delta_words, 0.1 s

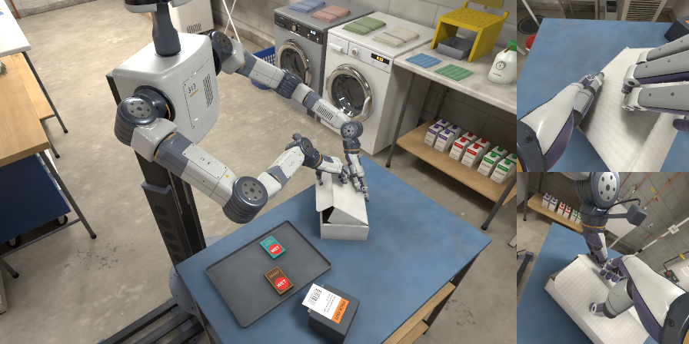R 222 903 913, 14 99 2, 97 -14 21, 60, tips 15 8 124, 21 83 125, 4 83 126, -12 84 122, -27 86 109. L 276 980 950, -56 80 -23, -74 -36 57, 31, tips 57 -103 74, 26 -144 95, 4 -154 102, -18 -145 98, -40 -123 85. Base. Camera 1860, -3 68 73, 100 5 0

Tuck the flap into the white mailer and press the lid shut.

R right 14 down 6 near 1 tipaway 0 close 13t500503500i500501500m500500500l500500500 L left 3 down 2 away 1 tipaway 0 close 1t499500500i501501502m500500500r500500500
